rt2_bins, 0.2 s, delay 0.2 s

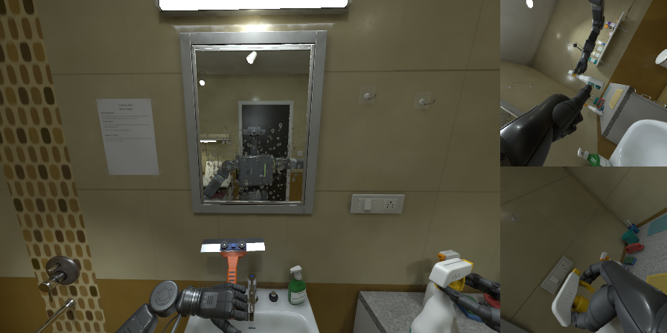R 501 -297 1228, 82 58 -1, 58 -82 -1, 57, tips 13 10 124, 23 81 125, 6 83 125, -10 43 56, -22 42 51. L 429 158 1040, 49 -56 -67, 7 79 -61, 0, tips 69 -93 79, 22 -46 75, 5 -40 69, -11 -40 69, -29 -50 79. Base. Head 18 11. Camera 80 28 1543, 93 31 -20, 31 -95 0

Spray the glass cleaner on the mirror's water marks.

0 126 139 133 127 128 137 143 128 128 128 128 128 128 128 128 128 128 128 128 128 128 128 128 128 128 128 128 128 255 128 128 128 128 128 128 128 128 128 128 128 128 128 128 128 128 128 128 128 128
